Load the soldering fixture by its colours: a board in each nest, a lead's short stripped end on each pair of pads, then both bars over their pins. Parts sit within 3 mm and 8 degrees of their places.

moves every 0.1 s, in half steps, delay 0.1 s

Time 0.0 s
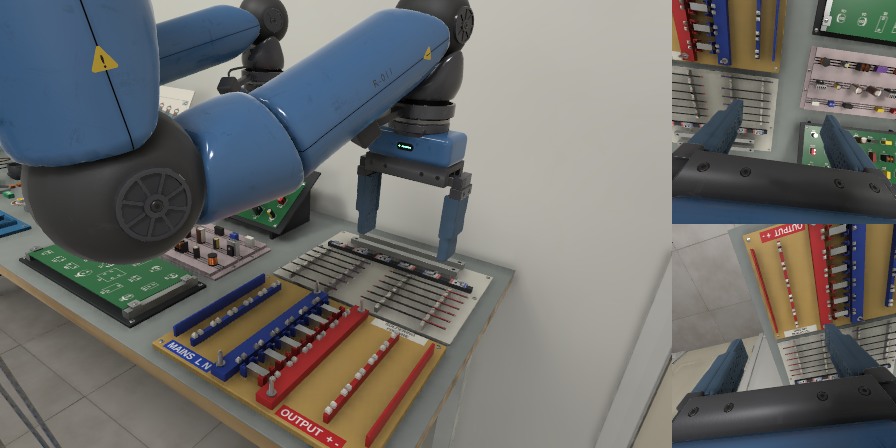C523 R523555366500600500420500560094e469522312 L472555431500600500420500560094e407513389

hold
B503501501
B509505502
B517509503
B523512504
B527513506
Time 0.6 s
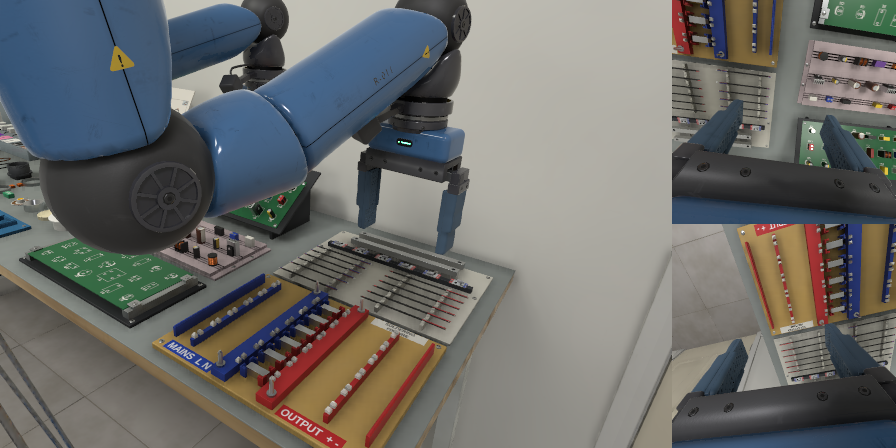C523 R523554371500600501419500559094e469522317 L472554436500600501419500559094e407513393

B526513506
B521511504
B513507502
hold
hold
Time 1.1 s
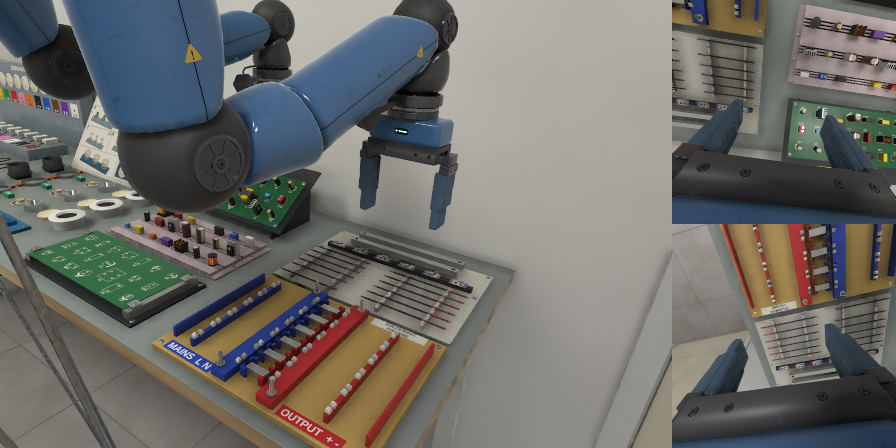C523 R525555388500600499418501558094e472522332 L473556452500600499418500558094e408513407

hold
hold
hold
hold
hold
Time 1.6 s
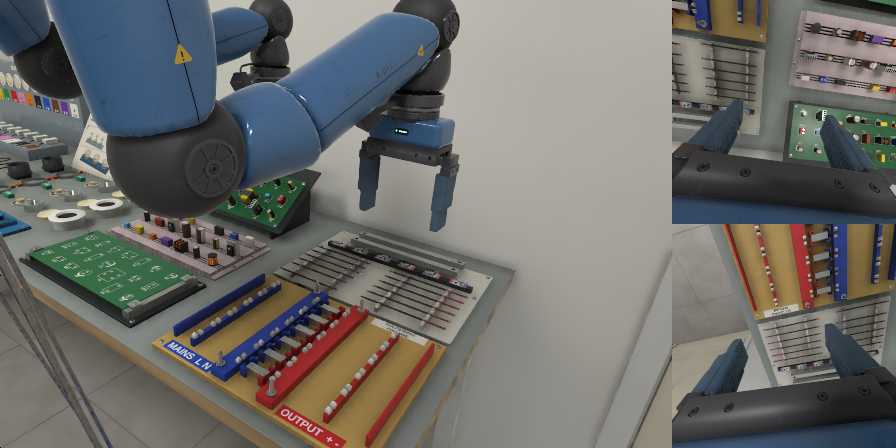C523 R525555385500600500418500558094e472522331 L473555449500600500418500558094e408513406

hold
hold
hold
R495500516504502498460 L495496504503500499500
R491502539505506496460 L490494515505500496500
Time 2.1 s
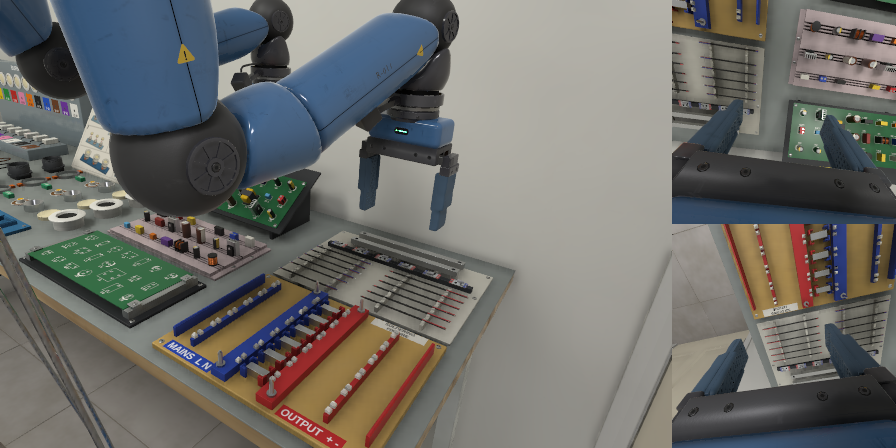C523 R524555387501600501419500558094e472522331 L472554450500600501418500558094e408513406

R482504567499526502460 L480488530510500492500
R477506590495550508500 L472480544515500491500
R474506602493566510460 L462470551519500489500
R473506607493574510462 L453462558523500486500
R472506608496576509500 L449458560524500485500
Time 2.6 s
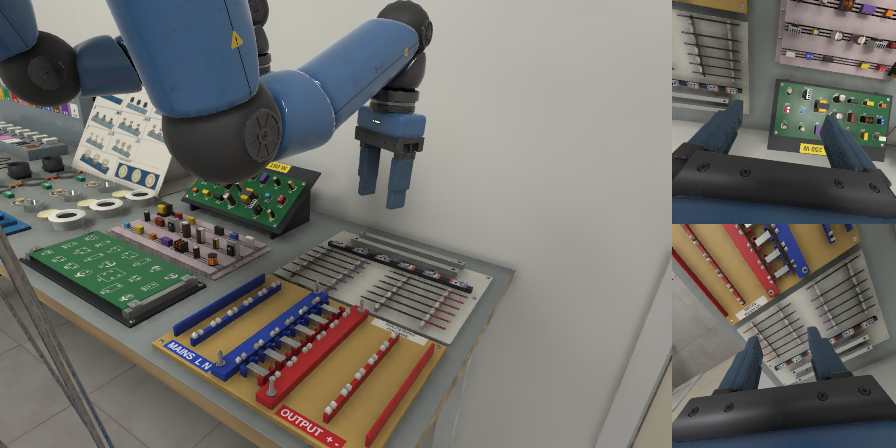C523 R518557411495600497455500589041e479517347 L464548462510598516418499558094e399516404

R471506607498578511500 L447454559524500485500
R471506607499578516500 L446450558524500485500
R473506607502578523500 L446448558523500486500
R474506605506578528500 L444450552520500487500
R476506603509572527500 L443452544518500490500
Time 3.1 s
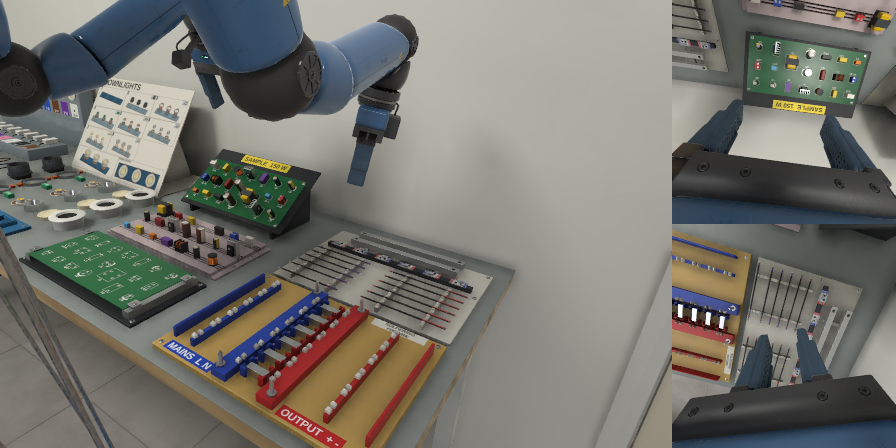C523 R510559441478597506527500596032e486506367 L448534478524590536418498558094e390519402

R478504588510556521500 L446462532513498494500
R483504570508538513500 L453470522508498495500
R489502550506520506500 L465482510
R492500531 L479490503
R496500514 L492496502
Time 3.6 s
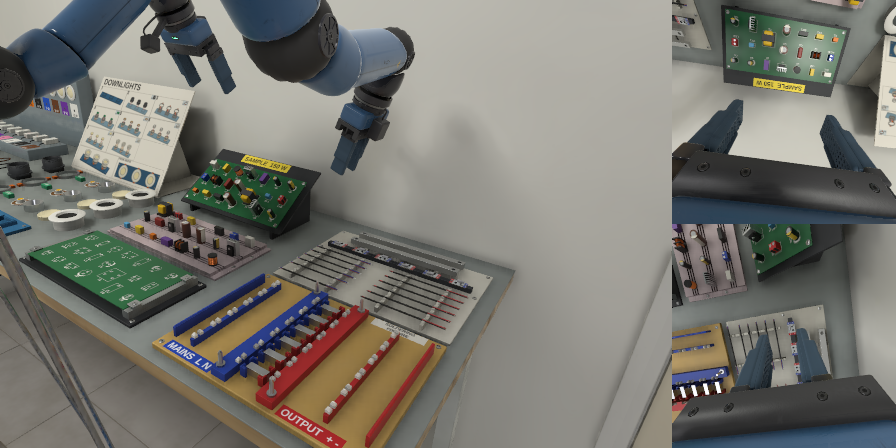C523 R506560458471594518555500584032e488499375 L437527483527587542418498557094e385520402

hold
L501500498
hold
R500500500
R500506500e500506500 L498506499e500508500
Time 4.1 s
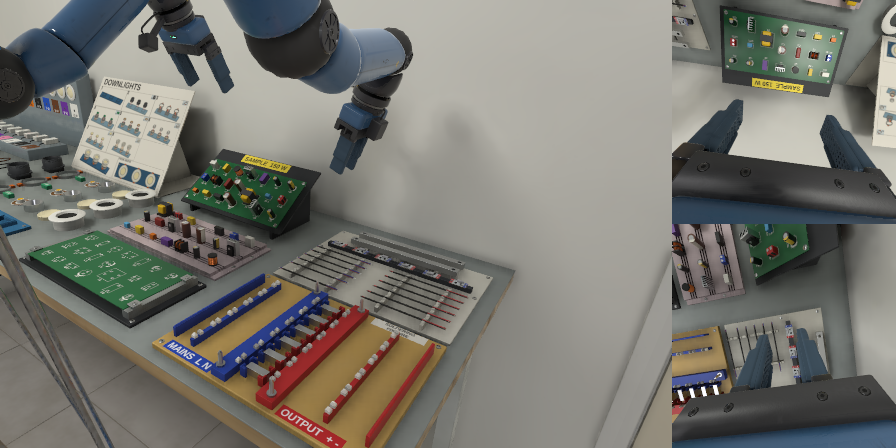C523 R506560459471594519555500584032e488499376 L437527483527587542418497557094e385520402

R500518500e500520500 L500520500e500520500
R500532500e500534500 L500532500e500534500
R500544500e500540500 L500542500e498540499
R500552500e499540502 L500552500e496542495
R500546500e500540500 L500548500e498542496
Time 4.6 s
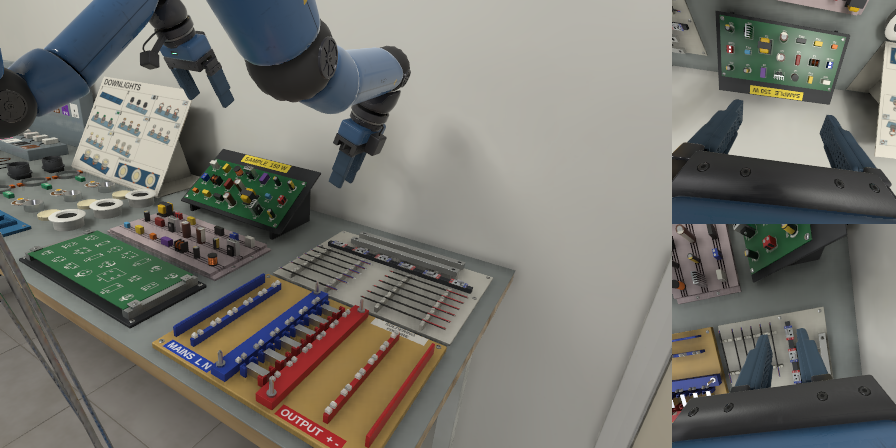C523 R506570459471594519555500584032e488507376 L437537483526587542418497557094e385529401

R500542500e500540500 L500542500e498542499
R500536500e500540500 L500536500e502540501
R500536500e500540500 L500536500e502540501
R500540500e500540500 L500540500e500540500
R500540500e500540500 L500540500e498540499
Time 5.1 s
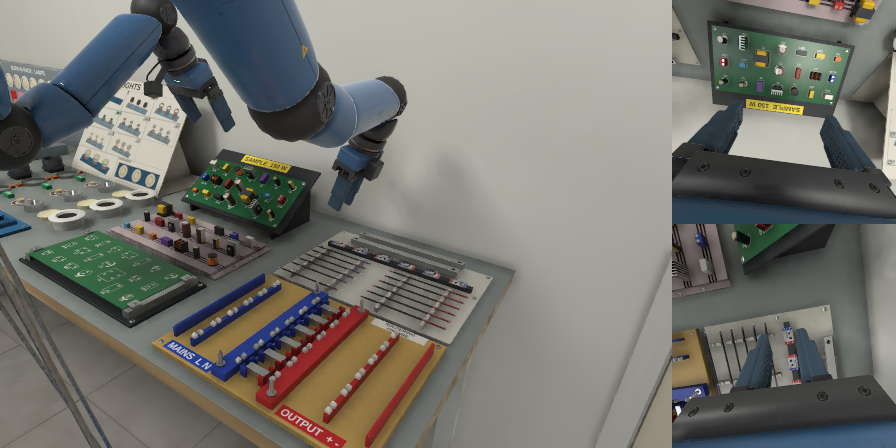C523 R506580459471594519555500584032e488516376 L437547483527587542418497557094e385538401

R500536500e500540500 L500536500e500540500
R500538500e500540500 L500538500e500540500
R500540500e500540500 L498540499e500540500
R500536500e498542499 L498538499e500540500
R500528500e498542499 L500528500e504540505
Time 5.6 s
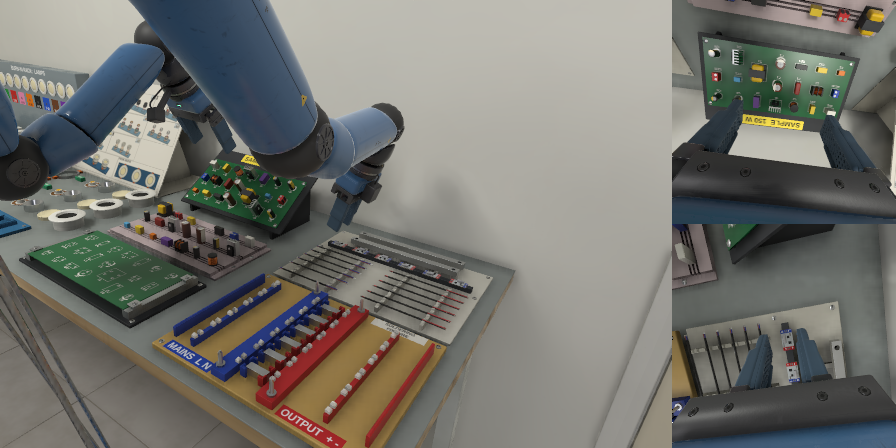C523 R506592459471594519555500584032e488530376 L437560483526587542418497557094e385551401

R501516498e498530499 L500514500e504526505
hold
hold
R498500499
hold
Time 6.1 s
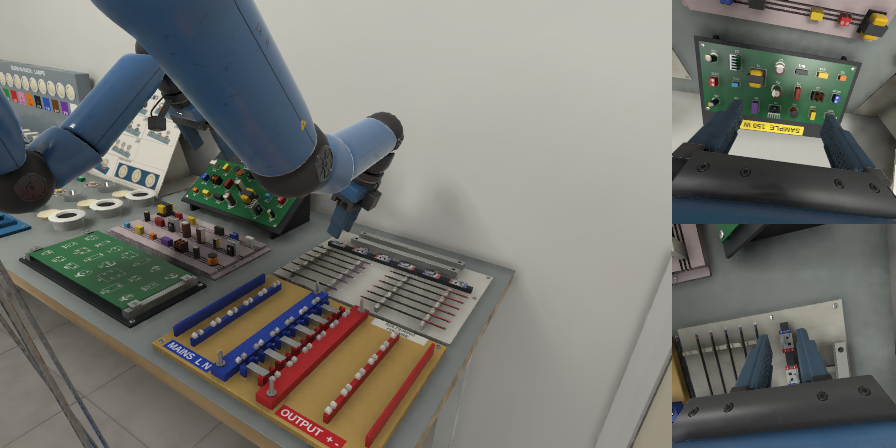C523 R506594459471594519555500584032e488533376 L437561483527587542418497557094e386554402

hold
R499512502498500499493
R498522503
R498524503
R500522500
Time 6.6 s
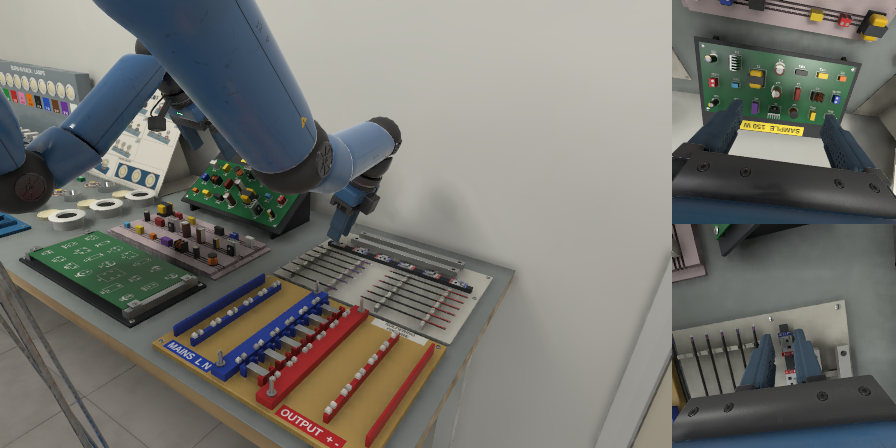C523 R506598459472594518555500584025e488532377 L437562483527587542418497557094e385554402

R500518500
R500510500
hold
hold
R500500500500500500489
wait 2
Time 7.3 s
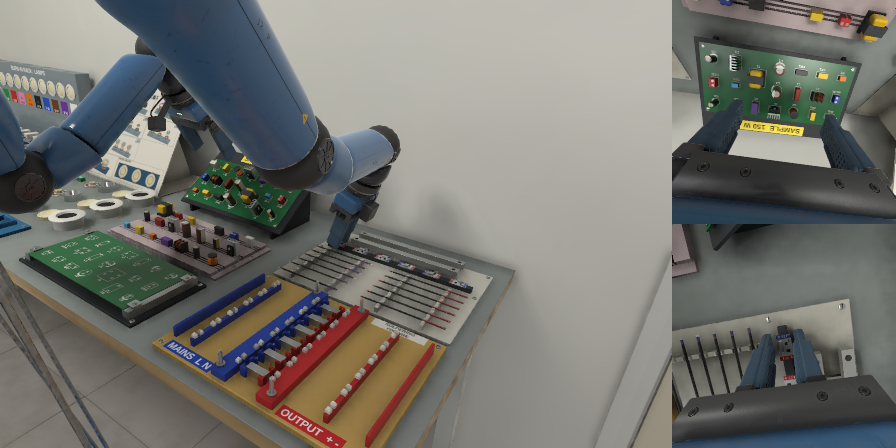C523 R506601460472594518555500584025e488532378 L437562483527587542418497557094e385554402

hold
hold
hold
R499496497500500500497
R499482497
R497466491
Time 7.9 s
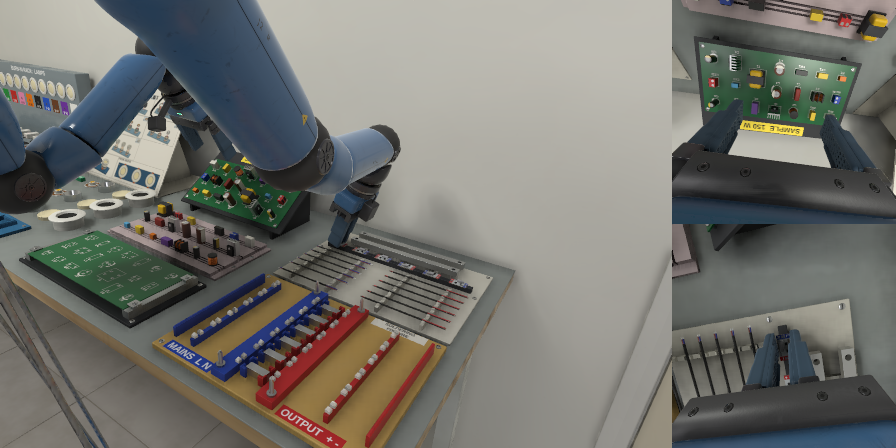C523 R506600459472594518555500584016e488532377 L437562483527587542418497557094e385554402

R489458462
R480458432
R475474410
R471492398
R469500394
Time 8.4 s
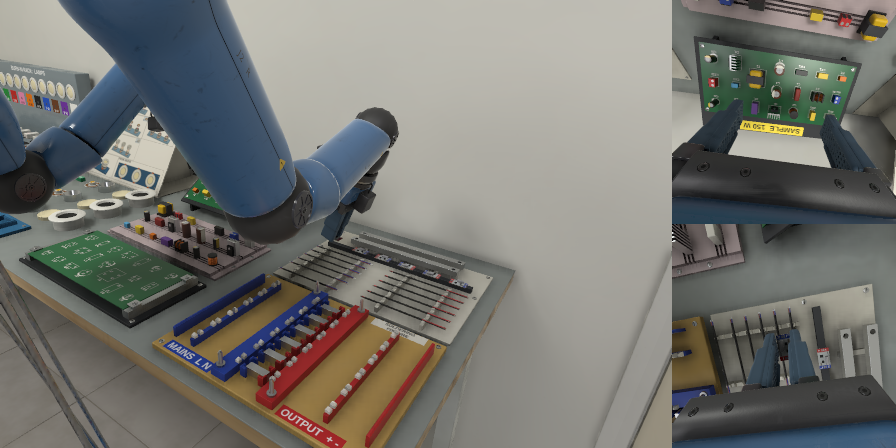C523 R501591444472594519555500584016e483543364 L437562483527587542418497557094e385554402

R470500397
R470502397
R470502397
R471502395
R471502395
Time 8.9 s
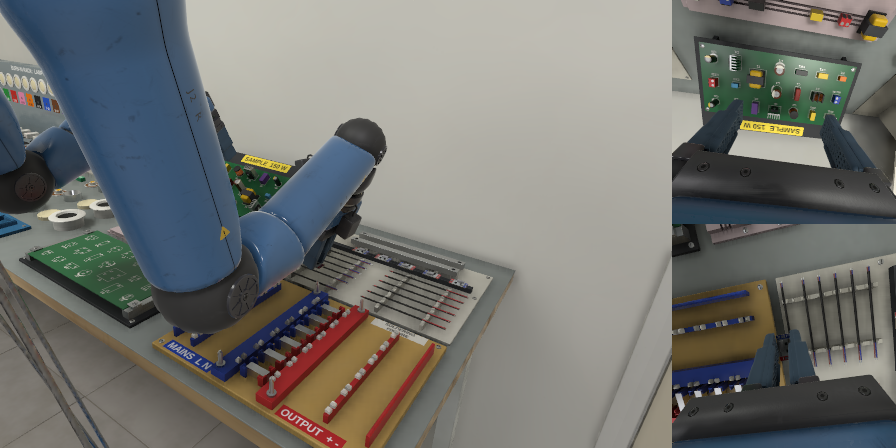C523 R492591412472594519555500584016e470556334 L437562483527587542418497557094e385554402

R470502397
R470500397
R470500397
R470502397
R470502397500500500500
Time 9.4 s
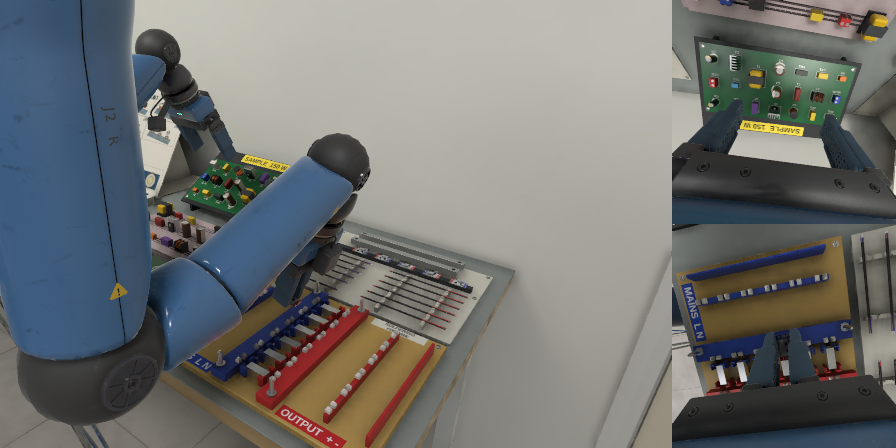C523 R484591383472594519555500584016e454557311 L437562483527587542418497557094e385554402

R472502400
R476506413
R479514429
R486520455
R494524480
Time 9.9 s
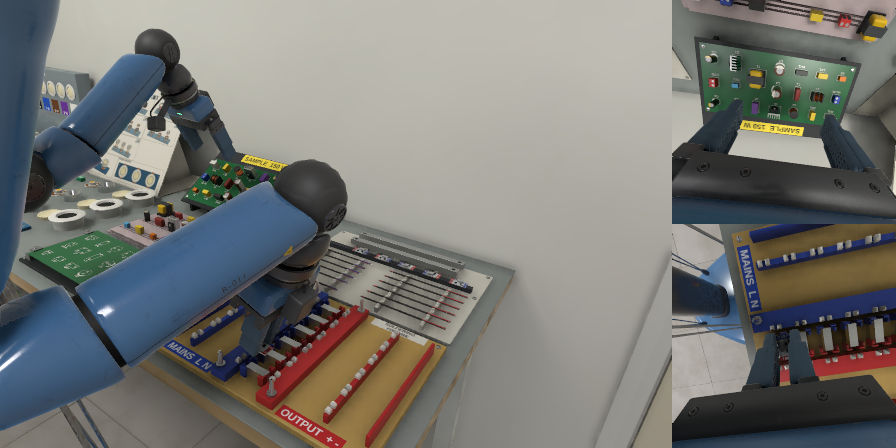C523 R478593363472594519555500584016e438552299 L437561483527587542418497557094e385554402

R500518493
R501510498
hold
hold
hold
hold
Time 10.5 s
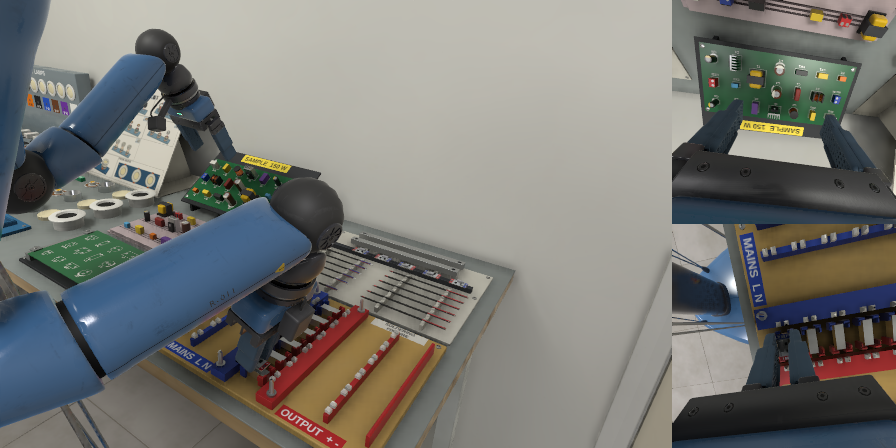C523 R478596361472594519555500584016e435551297 L437562483527587542418497557094e385554402

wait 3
R502502501
R501506503
R502508501
R500510500
R500508500
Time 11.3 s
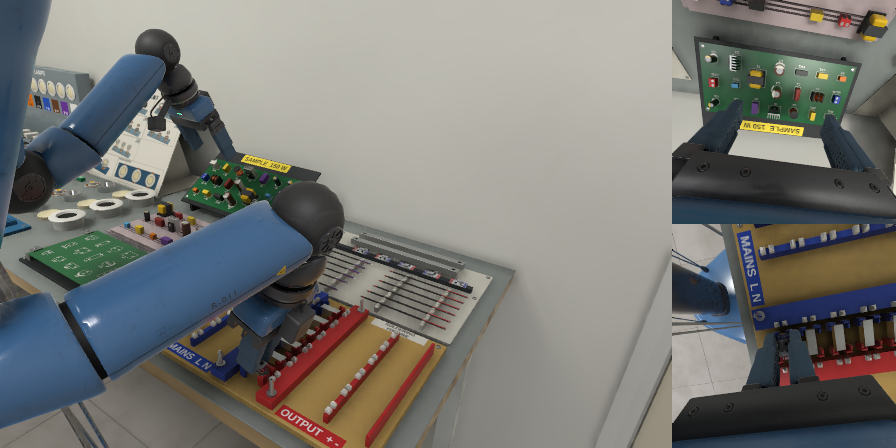C523 R478598362472594519555500584016e436551298 L437562483527587542418497557094e385554402

R500506500500498500507
hold
hold
hold
R500498500
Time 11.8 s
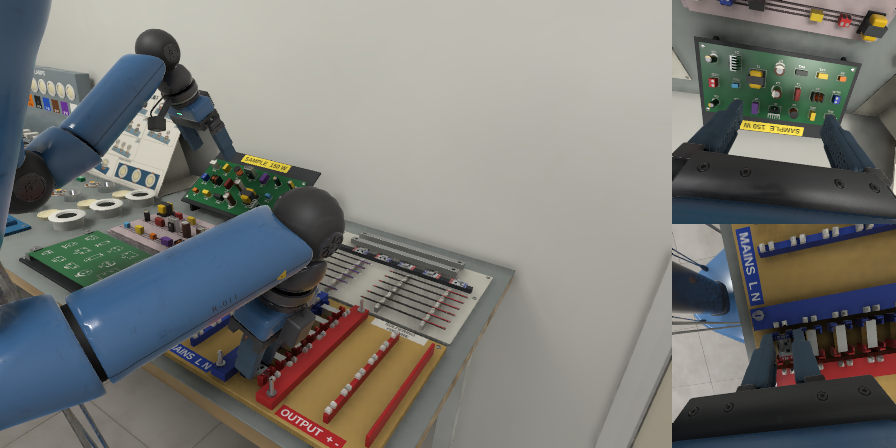C523 R478599362472594518554500584023e436551298 L437562483527587542418497557094e385554402

R500484500
R503470507
R514464533
R526466560
R536478581
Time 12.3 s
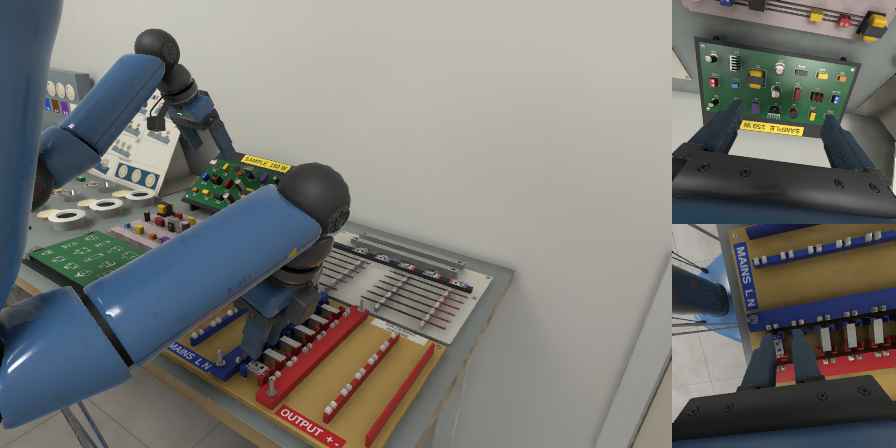C523 R480593367472594518554500584023e439552300 L437561483527587542418497557094e385554402

R540494593
R542500597
R540498596 L500500500
R540498596
R540498596
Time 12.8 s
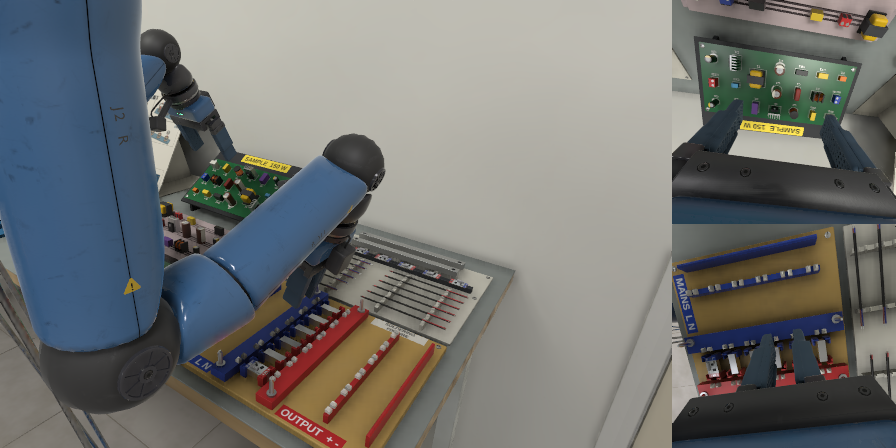C523 R493591395471594518554500584023e463557323 L437562483526587542418497557094e385554402

R540500596
R540500596
R541498594
R541498594
R541500594
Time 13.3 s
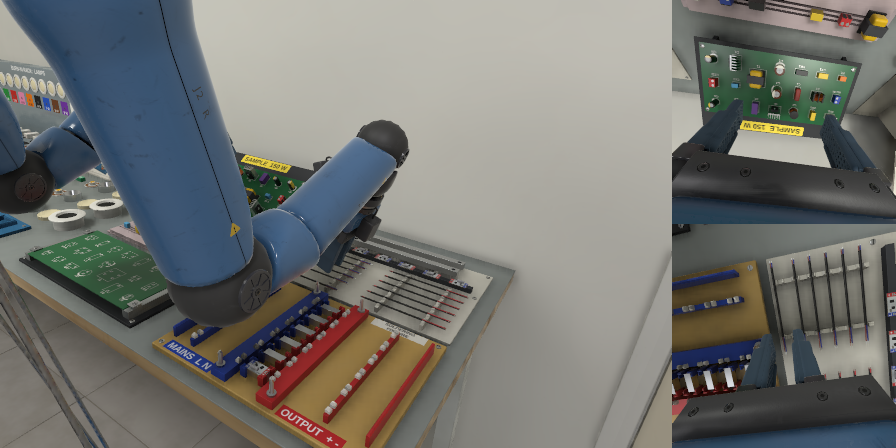C523 R503591419471594518554501584023e475554341 L437562483526587542418497557094e385554402

R541500594
R541498594
R540500593
R536506581
R529512565
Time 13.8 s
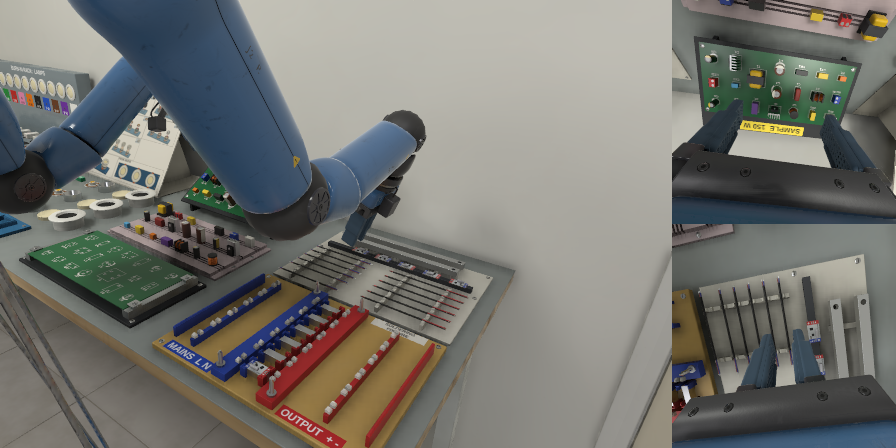C523 R514591447471594518554501584023e490539368 L437562483526587542418497557094e385554402

R519516541
R510520518
R504516505
R502508501
hold
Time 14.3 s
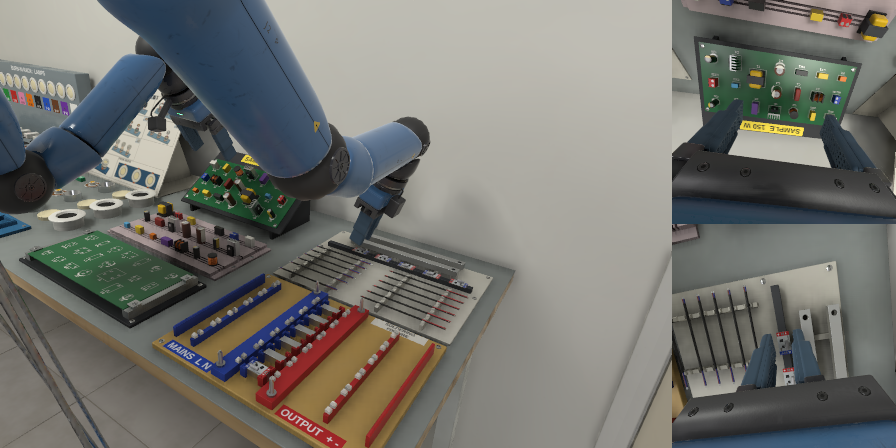C523 R517595453471594518554500584023e493533374 L437562483527587542418497557094e385554402

hold
hold
R498508499500502500500
R497516498
R497520498
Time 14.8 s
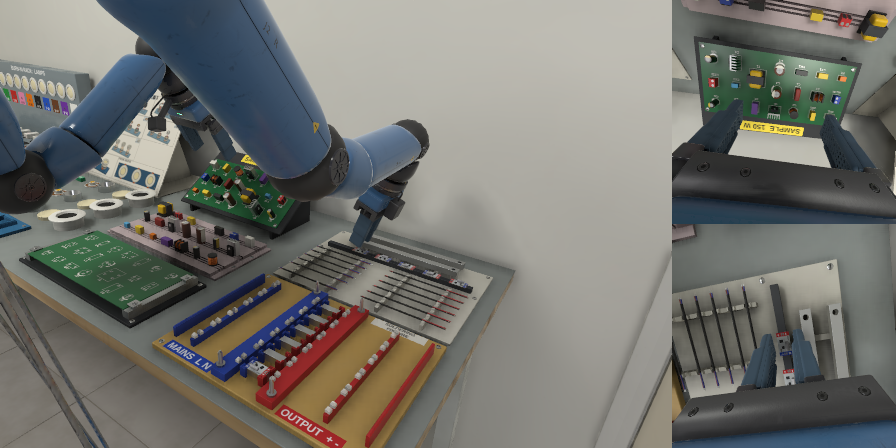C523 R517597453472594518555500584023e493533373 L437562483527587542418497557094e385554402

R498518499
R500512500
R500506500500500500490
hold
hold
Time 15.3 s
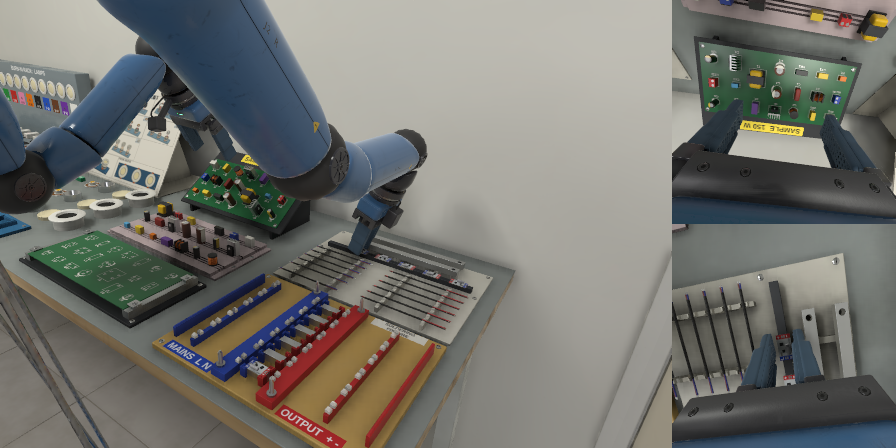C523 R517600453472594518555500584017e493533374 L437562483527587542418497557094e385554402

hold
R500496500
R499482497
R497466491500498500500
R489458466500488500500
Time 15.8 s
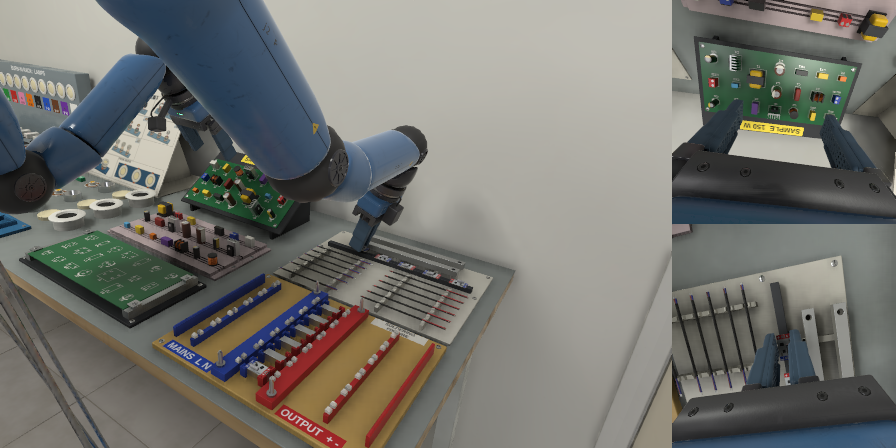C523 R516597452472594518554500584016e492534372 L437562484526587542418497557094e385554402

R478458438499470497500
R472474422498442492500
R470492418495416485500
R470500418496404476500
R470502421500402471500
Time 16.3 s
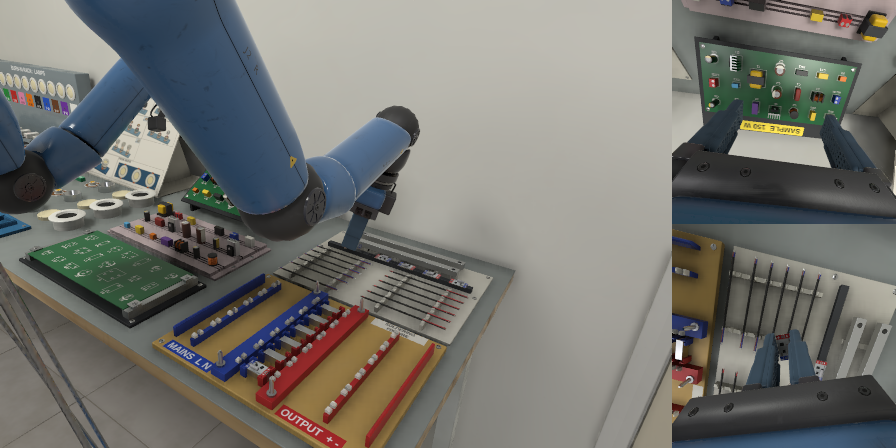C523 R509591432478597501498498600016e484544362 L437562483526587542418497557094e385554402

R470502421505402470500
R470500421509404472500
R470500421510402480500
R471500419512402486500
R471502419509402489500
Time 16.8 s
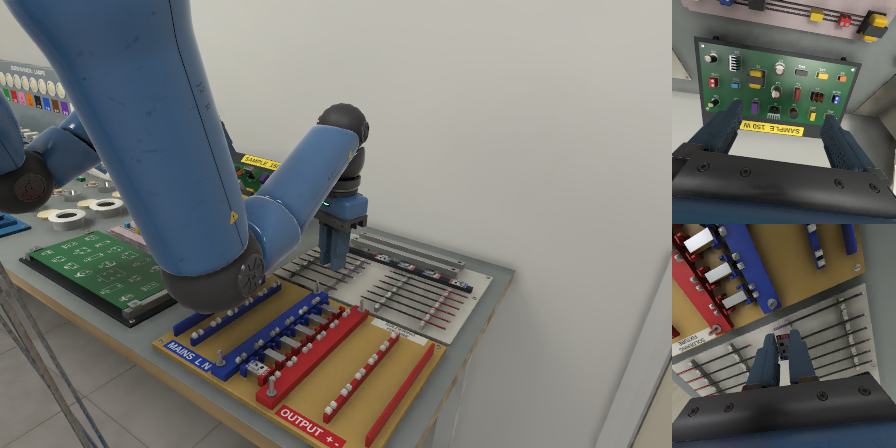C523 R502591413499600501425499566016e472553345 L437562483527587542418497557094e385554402

R472502422505400489500
R472500422494402487500
R470500421482404484500
R470502421473406480500
R472502422470408476500
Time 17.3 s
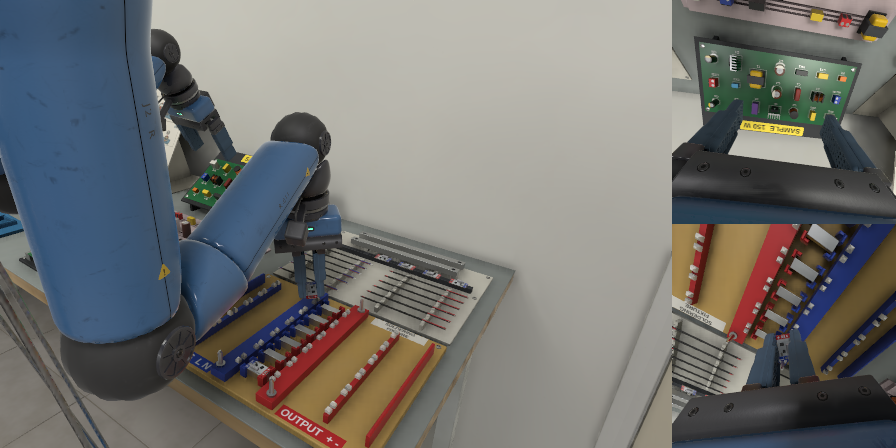C523 R494591389513599498405512470016e460557318 L437562483527587542418497557094e385554402

R470500421472408477500
R470502421476416482500
R476510427477442492500
R480520439477470499500
R487522465479488503500
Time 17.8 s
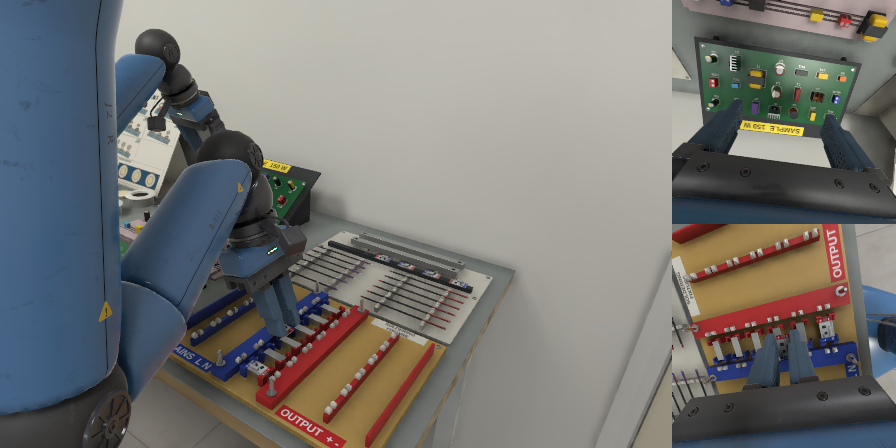C523 R486593368530595489444508417016e458554298 L437561483527587542418497557094e385554402

R496518488482496502500
R500510500489500502500
R499506502
R498502499
hold
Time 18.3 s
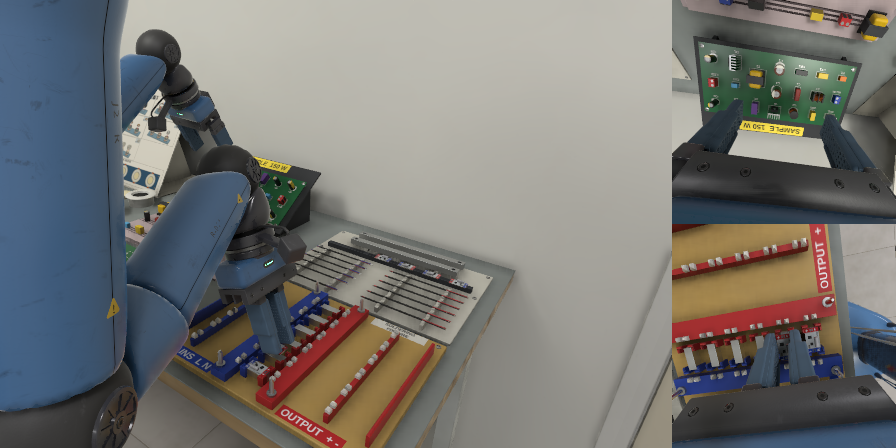C523 R486596367528594481445500416016e458555300 L437562484527587542418497557094e385554402

hold
hold
R502504501
R502508501
R501510498
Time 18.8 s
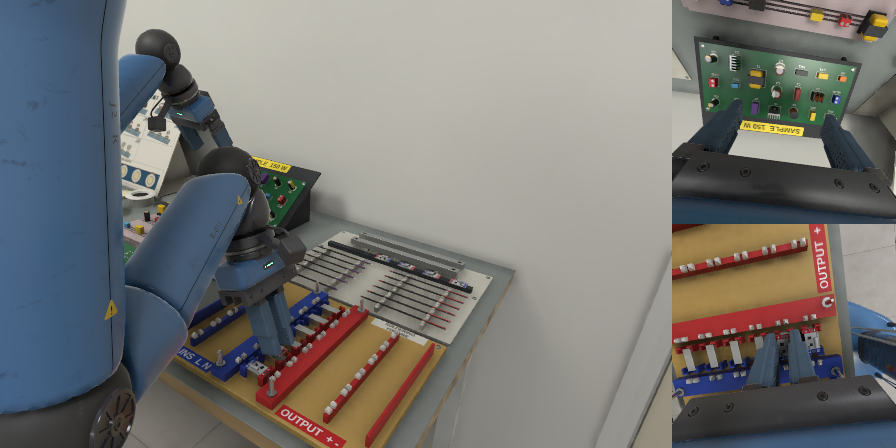C523 R486597367528594482445500416016e458555300 L437562483527587542418497557094e385554402

R499510497
R498508499
R500506500500500500507
hold
hold
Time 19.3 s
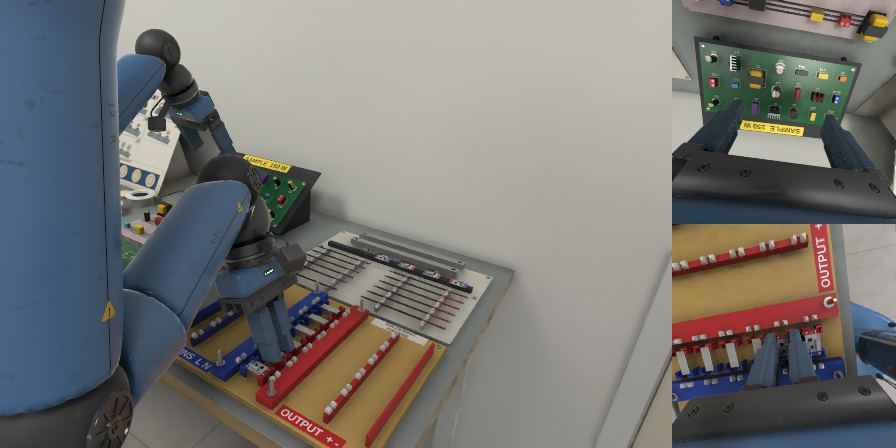C523 R486599367528594482445500416016e458555299 L437562483527587542418497557094e385554402

hold
hold
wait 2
R500496500503500499500
R501488503506500499500
R505472508508500498500
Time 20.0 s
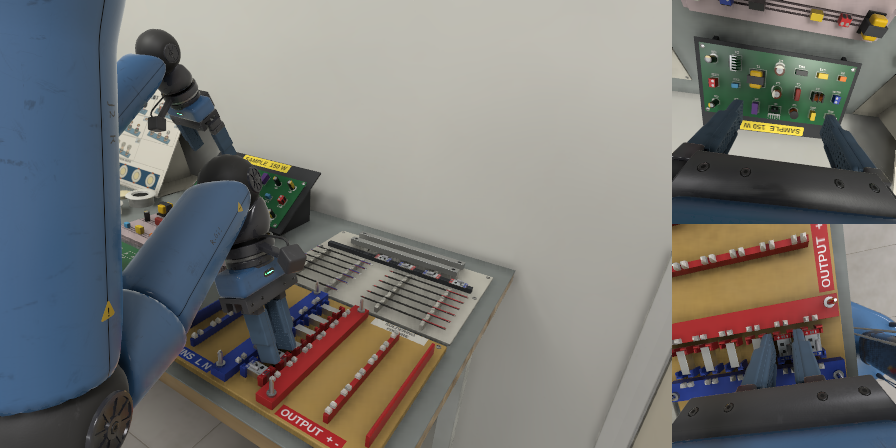C523 R486598367529594483445501416023e458555298 L437562483527587542418497557094e385554402

R511462519511500498500
R525468545508500498500
R541480572504500498500
R549490587
R552496589498500499500
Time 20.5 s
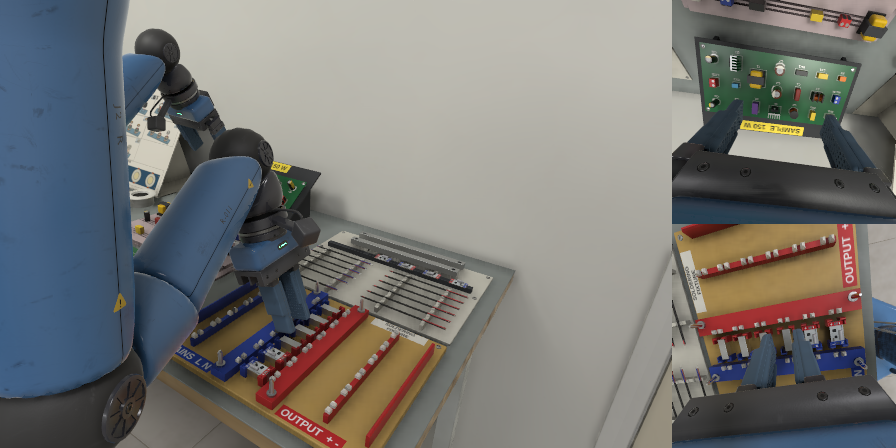C523 R493591379530595489445508417023e459557313 L437561483527587542418497557094e385554402

R552498589497500501500
R550498588497500501500
R550498585494500501500
R550500585492500502500
R550500588493500500500
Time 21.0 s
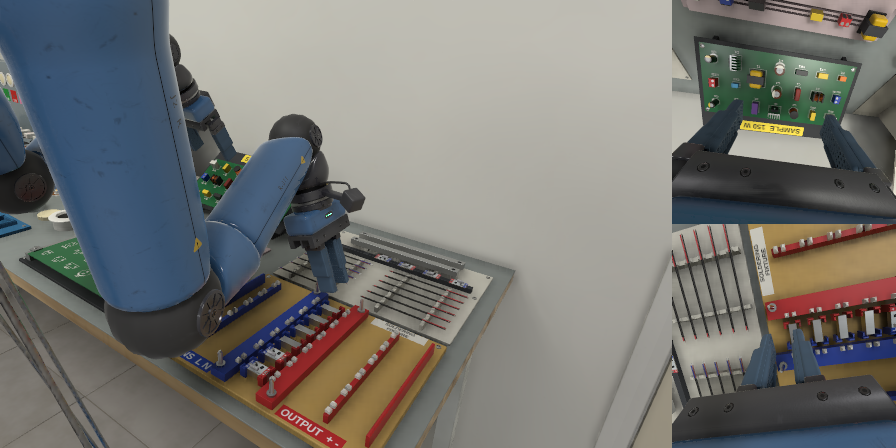C523 R507591403529594484445503416023e468555341 L437562483527587542418497557094e385554402

R550498588494500501500
R550498588
R550500588
R549500587
R548500584
